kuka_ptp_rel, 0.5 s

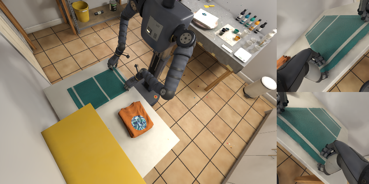R joints -15 43 -41 116 -13 -47 55, 329 -188 16, 5 1 -100, 98 18 6, 27, tips 15 26 124, 21 69 125, 4 68 125, -12 67 122, -28 70 109. L joints 49 30 -119 111 -10 -73 106, 336 60 17, 6 -2 -100, -97 23 -6, 27, tips 15 -26 125, 21 -67 126, 4 -68 125, -12 -68 122, -28 -70 109. Torso joints 826. Base. Camera 731 473 1040, -37 -27 -89, -77 62 13

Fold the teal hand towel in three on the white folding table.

R: PTP_REL {A1 0.99, A2 -0.25, A3 -0.13, A4 -0.57, A5 0.86, A6 -0.05, A7 -0.53}
R: GRIP(14.3)
R: SET_thumb({thumb_x 0.1, thumb_y 3.4, thumb_z 0.1})
R: SET_index({index_x 0.0, index_y -5.7, index_z 0.0})
R: SET_middle({middle_x 0.1, middle_y -6.0, middle_z -0.2})
R: SET_ring({ring_x 0.0, ring_y -9.0, ring_z -0.9})
R: SET_little({little_x -0.2, little_y -9.1, little_z 0.1})
L: PTP_REL {A1 0.36, A2 -0.10, A3 0.45, A4 -0.57, A5 0.64, A6 0.69, A7 -0.39}
L: GRIP(6.8)
L: SET_thumb({thumb_x 0.1, thumb_y -6.8, thumb_z 0.1})
L: SET_index({index_x 0.1, index_y 8.4, index_z 0.0})
L: SET_middle({middle_x 0.0, middle_y 7.1, middle_z 0.0})
L: SET_ring({ring_x 0.0, ring_y 7.5, ring_z 0.1})
L: SET_little({little_x -0.2, little_y 7.6, little_z 0.1})
